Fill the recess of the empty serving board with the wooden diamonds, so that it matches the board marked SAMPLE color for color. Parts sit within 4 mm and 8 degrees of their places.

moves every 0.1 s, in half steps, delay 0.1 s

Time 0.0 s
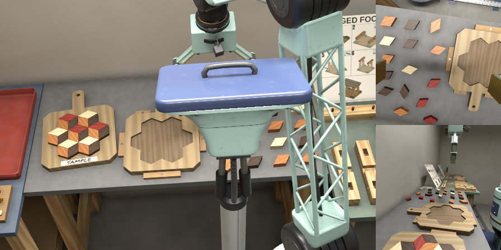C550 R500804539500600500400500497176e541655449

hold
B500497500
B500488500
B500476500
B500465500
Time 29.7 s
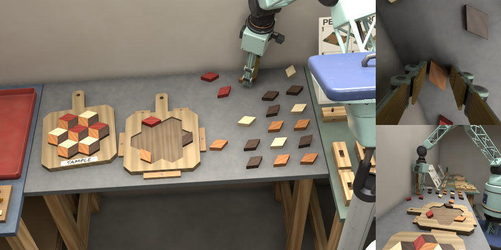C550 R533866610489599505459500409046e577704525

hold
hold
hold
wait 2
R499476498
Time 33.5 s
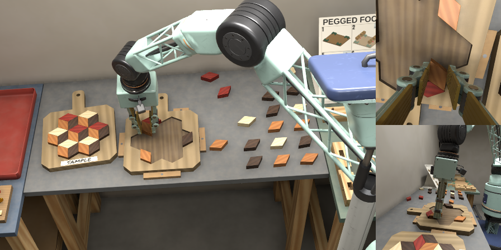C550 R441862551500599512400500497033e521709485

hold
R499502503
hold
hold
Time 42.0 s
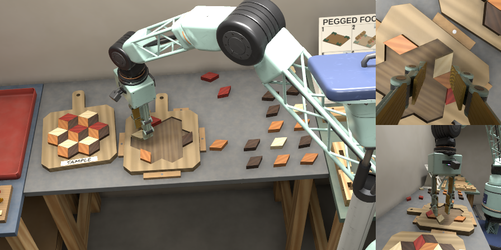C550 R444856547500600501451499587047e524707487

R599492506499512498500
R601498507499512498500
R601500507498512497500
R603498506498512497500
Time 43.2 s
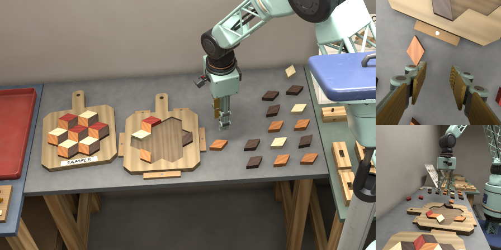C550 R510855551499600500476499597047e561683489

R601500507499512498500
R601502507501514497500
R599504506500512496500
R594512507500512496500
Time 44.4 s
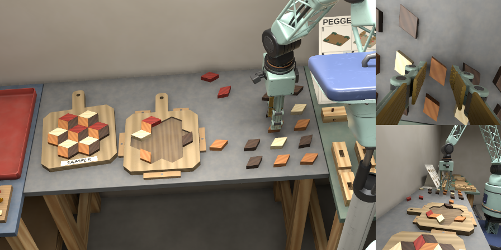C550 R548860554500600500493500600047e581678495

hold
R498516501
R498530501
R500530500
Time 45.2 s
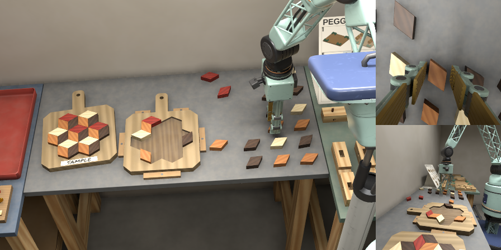C550 R548866554500600500493500600047e578681498

R500500500500500500478
hold
hold
hold
hold
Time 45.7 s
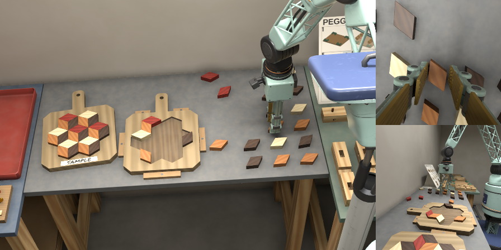C550 R548866554500600500493500600034e578681498

hold
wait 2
R500476500
R494452499500498500500
R466442495500484500500
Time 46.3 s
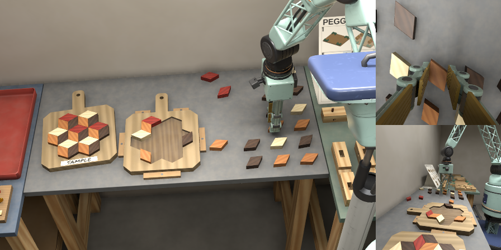C550 R548862554500600500493500600033e580679495

R435454491499468498500
R410470489499462498500
R399484486500462500500
R392496486499460503500
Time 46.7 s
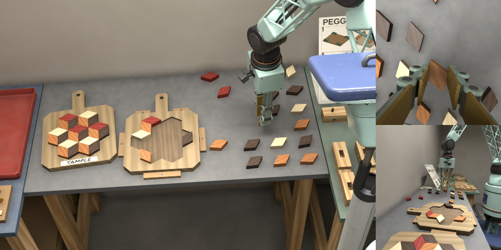C550 R533853552501600500471500596033e572678489

R392500486499460503500
R392502486498462504500
R390502484499462506500
R393502485500460504500
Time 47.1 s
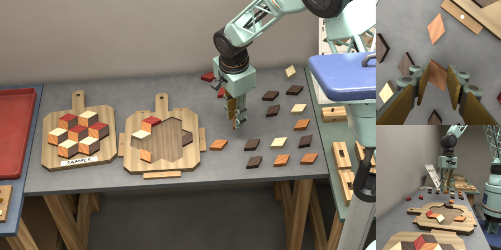C550 R510853548502600500445501583033e559682487

R393502485500460504500
R392502486499462503500
R392500486499462503500
R392502486500462504500
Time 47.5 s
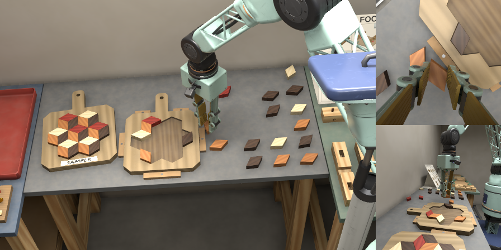C550 R487853545502600500423502564033e547689485

R393502485499460506500
R393502485499460506500
R392502486500462504500
R392502486500462504500
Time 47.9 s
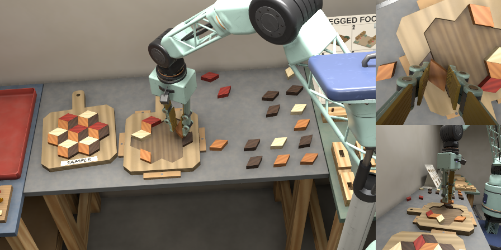C550 R467853542502600500409502542033e537694484

R394504487500462504500
R400508488500462504500
R405514489500462504500
R423516490500468504500
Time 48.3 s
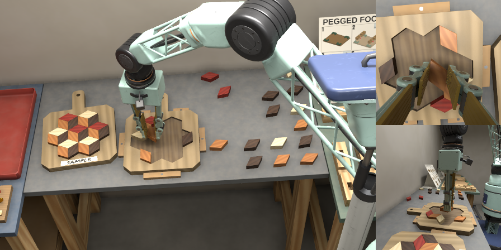C550 R445853539501600500401501514033e524704482

R442516492500478504500
R470508498500490504500
hold
hold
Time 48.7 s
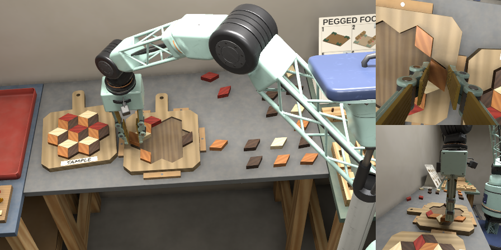C550 R432856537501600500400501497033e517711482

hold
R500508500
R500514500
R506518501
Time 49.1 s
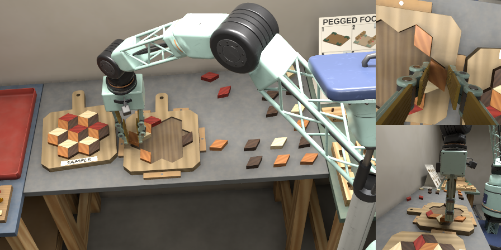C550 R432857537500600500400500497033e517712482

R510514501
R507514500
R503516501
R498514501
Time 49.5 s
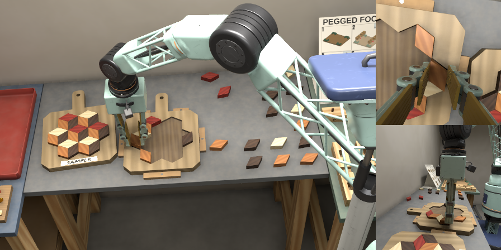C550 R433861537500600500400500497033e517712483

R494508502
R494502502
hold
hold
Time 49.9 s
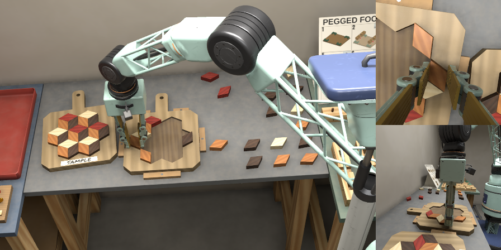C550 R432862537500600500400500497033e516714483

R498500501500498500513
hold
hold
hold
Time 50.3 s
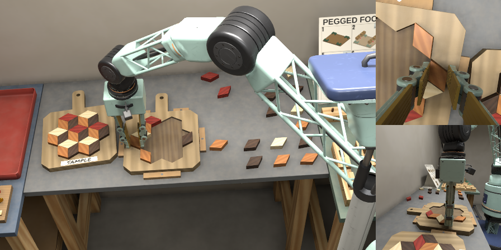C550 R432862537500600499400500497035e516714484

hold
hold
hold
hold
R511482502
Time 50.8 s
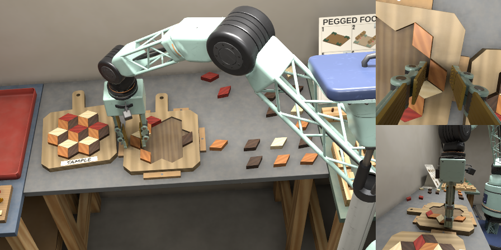C550 R432862537500600500400500496047e516714484

R523464507500504500500
R551460513501516502500
R575476521500528500500
R596488529499534498500
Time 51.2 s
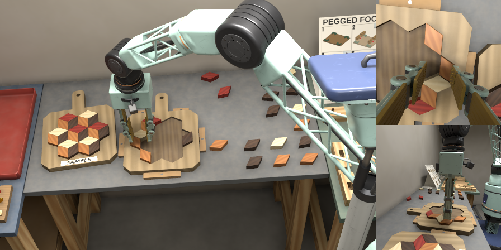C550 R442856540499600500400499508047e523706483

R605494531499536498500
R608498531499536498500
R606498530499536498500
R606500530500536496500
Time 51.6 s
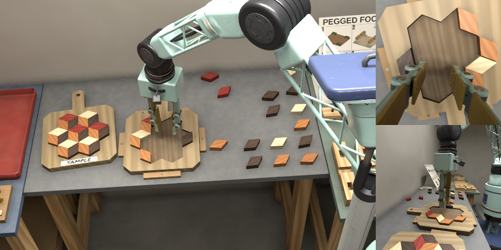C550 R462855546499600500405499531047e534699486

R608498531500536496500
R608500531501536497500
R608500531501536497500
R608500531500536496500
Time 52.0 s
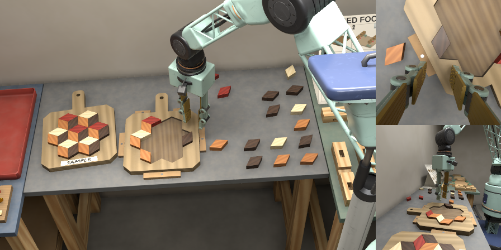C550 R485855553498600500417498556047e546692490

R606500532500536496500
R608500531500536496500
R608500531500534496500
R608500531501534497500
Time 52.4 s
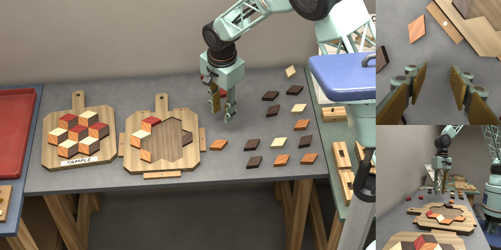C550 R512855560499600500437499578047e562686495

R605500531501536497500
R608500531500536496500
R606504532500536496500
R599510529501536497500
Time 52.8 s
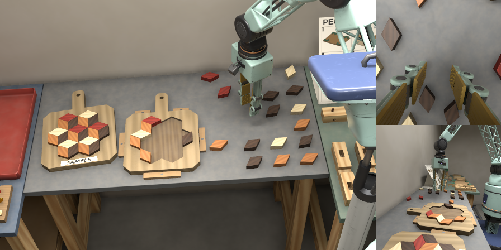C550 R534855567498600500461499592047e575683499

R593518526501534497500
R575522521500528496500
R553522516500520496500
R527514509
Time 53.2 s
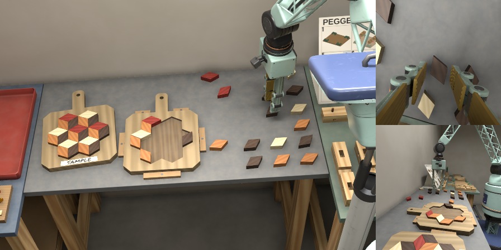C550 R551859572498600499481500598047e583683504

R508504502502502496500
R500500500
R498500501501500497500
hold
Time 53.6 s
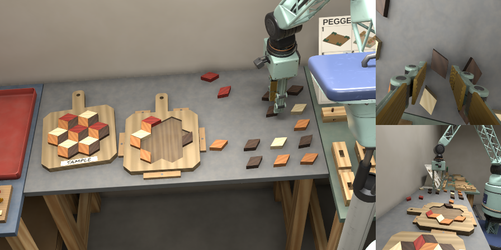C550 R552860572500600500482500598047e583684504

hold
R500516500
R498530501
R499530503
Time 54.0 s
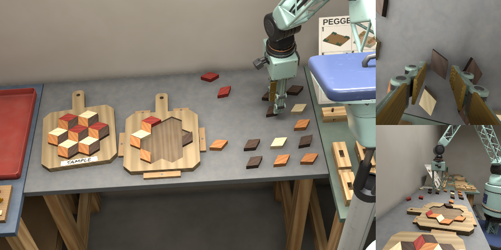C550 R552862572500600500482500598047e582684505

R500518500
R500508500
hold
hold
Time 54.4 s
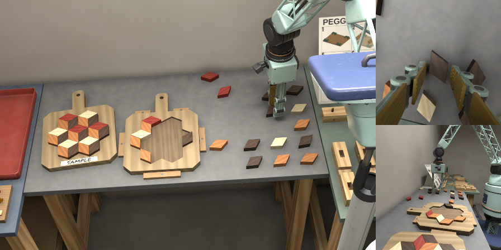C550 R552866572500600500482500598047e581687508

R500500500500500500478
hold
hold
hold
hold
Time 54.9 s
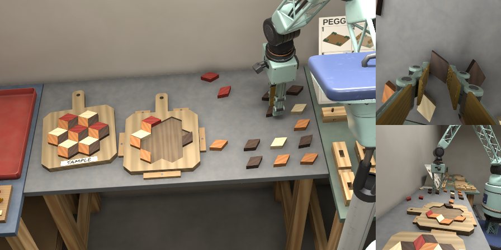C550 R552866572500600500482500598034e581687508

hold
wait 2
R500476500
R493452497
R469442484500496500500
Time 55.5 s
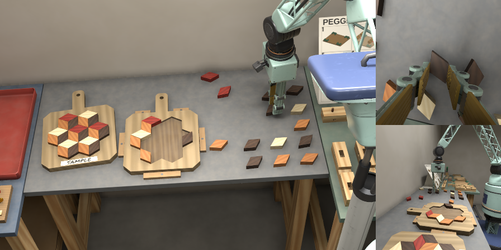C550 R552862572500600500482500598033e582686507

R438454473500492500500
R414470462499490498500
R404486457500488500500
R397496454498488501500
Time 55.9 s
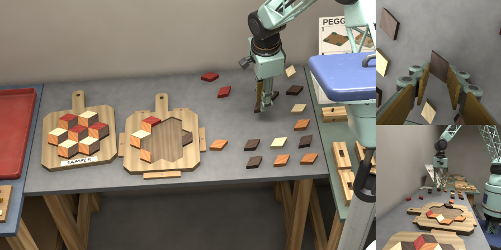C550 R535853565501600501475500597033e575681496

R397498454498490504500
R397502454498490504500
R400502455498488504500
R400500455498490504500
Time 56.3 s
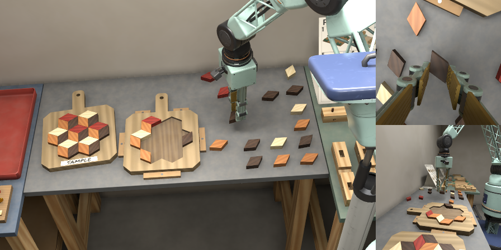C550 R513853555502600501467500595033e563683490

R400502455498490504500
R397502454499490503500
R397502454499490503500
R397502454498490504500
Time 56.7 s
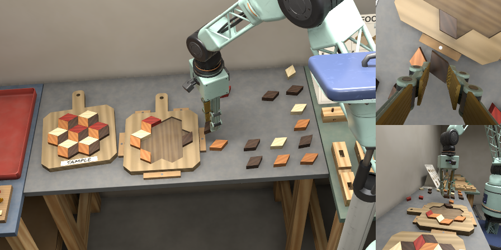C550 R491853545502600501461500592033e550686485

R398502456498488504500
R398500456499488506500
R400502455500490504500
R404508457499490503500
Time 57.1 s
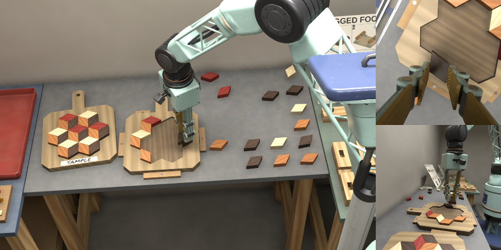C550 R470853535501600501453500588033e539691480

R410512460499490503500
R427516468498492504500
R447514477499494506500
R472508489
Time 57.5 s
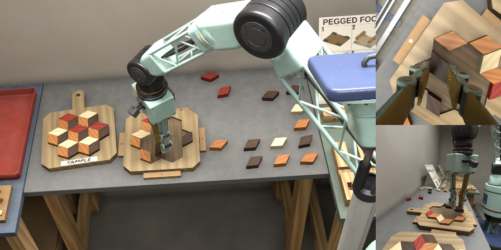C550 R455855528502600500448501586033e530696477

hold
R501500502
hold
hold
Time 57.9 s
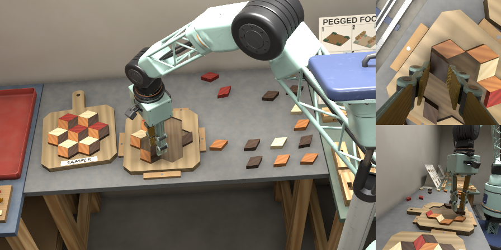C550 R453856527500600500448500585033e529696476

R501508502
R501518502
R501526502
R499526498
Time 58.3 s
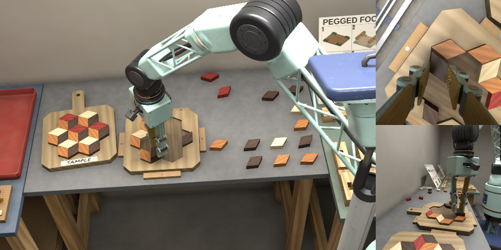C550 R453859527500600500448500585033e528698477

R496518493
R492510488500500500513
R495504492
hold
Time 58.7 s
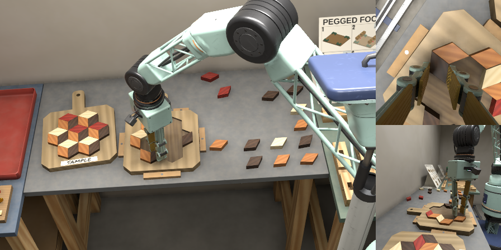C550 R452862525500600500448500585037e526699477

hold
hold
hold
R510482501
R524464504500498500500
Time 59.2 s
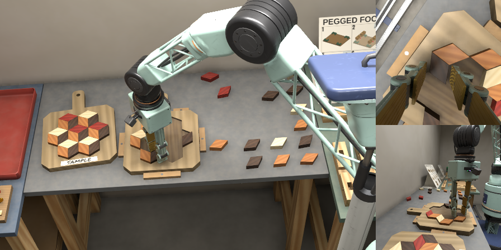C550 R452862525500600500448500585047e527699477

R550460511500494500500
R576474518500490500500
R597488522500488500500
R605494523499488498500
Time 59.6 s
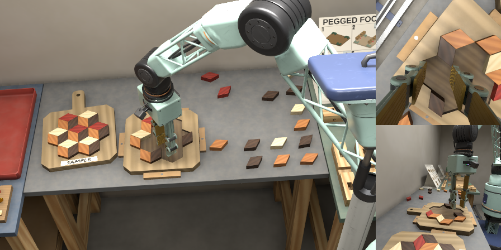C550 R462856528499600500444499583047e534692477

R606498525499486498500
R608500524501486497500
R608498524500488496500
R608500524500488496500
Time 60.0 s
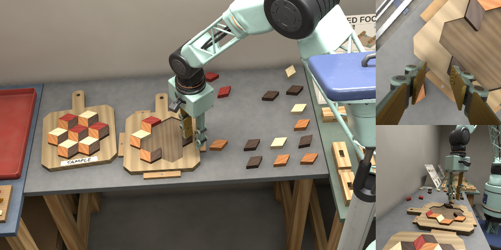C550 R485855533498600500436498577047e548685479

R608500524500486496500
R608500521500486496500
R606502525500488496500
R608500524500488496500
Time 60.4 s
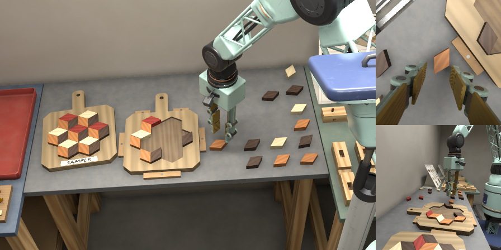C550 R511855539498600500428499569047e564678483

R608500524500486496500
R608500524502486496500
R606500525502488496500
R608500524500488496500
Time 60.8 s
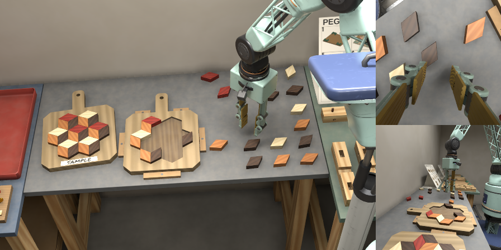C550 R534855544498600500421498561047e576675486

R608500524500488496500
R606504525501488494500
R600512524501486494500
R592520522500486496500
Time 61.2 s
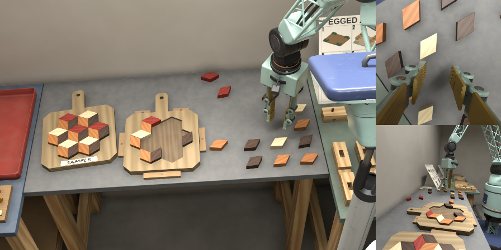C550 R557855549498600500416498554047e589673490

R575522517500490496500
R555522512501494494500
R529514508
R508504505502498496500
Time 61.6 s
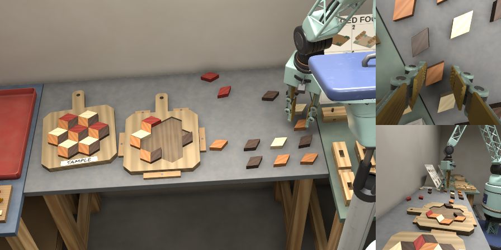C550 R571860552498600499412499548047e594675495

hold
R500500500501500497500
R500504500
R498516501
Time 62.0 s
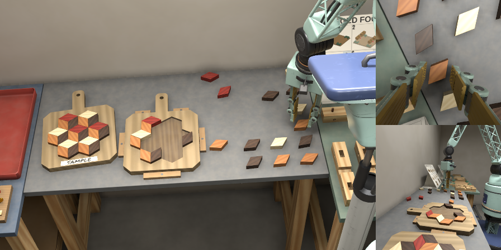C550 R572860553500600500412500547047e594675495

R498528501500498500500
R498530501
R500520500
R500508500
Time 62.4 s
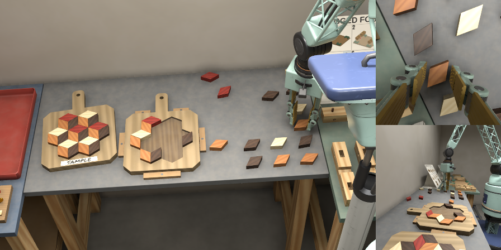C550 R571865553500600500412500547047e592678499

hold
R500500500500500500478
hold
R500500500
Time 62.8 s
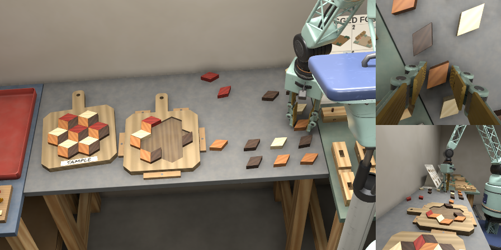C550 R571866553500600500412500547047e592678499

hold
hold
hold
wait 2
R500476500
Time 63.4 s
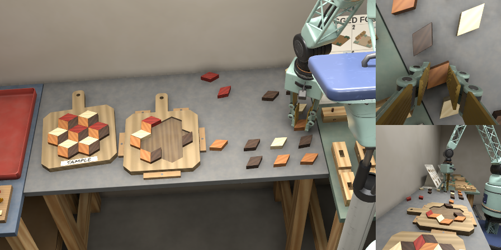C550 R571866553500600500412500547033e592678499

R496454498500498500500
R473446491500486500500
R446458489500472500500
R423468483499464498500
